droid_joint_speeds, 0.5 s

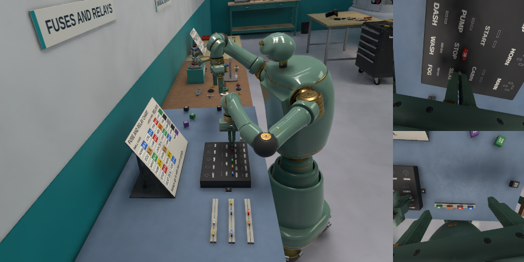R joints 142 30 -95 106 -93 116 -142, 421 -100 257, 0 0 -100, 0 -100 0, 110. L joints 91 37 -73 125 133 -129 27, 416 127 56, 0 -1 -100, 96 -27 0, 4. Torso joints 214. Base. Camera 724 1247 765, -11 -87 -48, -98 17 -8

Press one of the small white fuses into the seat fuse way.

[0.00, 0.00, 0.00, 0.01, 0.00, 0.00, 0.01, 0.00, 0.04, 0.00, 0.00, 0.01, 0.04, 0.00, 0.01, 1.00, 0.001, 0.000, 0.000, 0.000]
